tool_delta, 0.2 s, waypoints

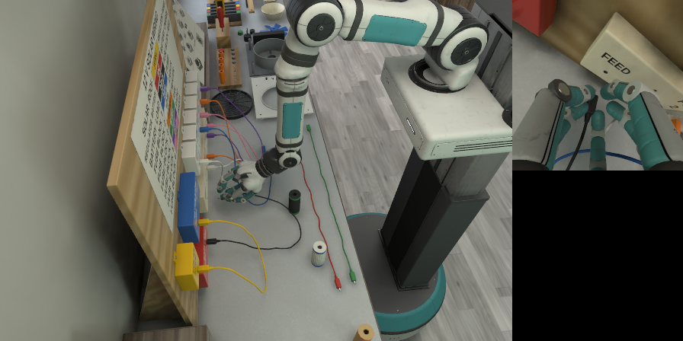R -145 946 719, -78 62 -6, 11 24 96, 23, tips 0 -19 147, 18 -6 147, 11 16 146, -11 16 147, -19 -7 147. Base. Camera 1059, -4 76 65, 100 5 0

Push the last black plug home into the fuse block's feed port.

R506500508493502506485t500501500i499500500m500500500r501481491l507519493 B500500500
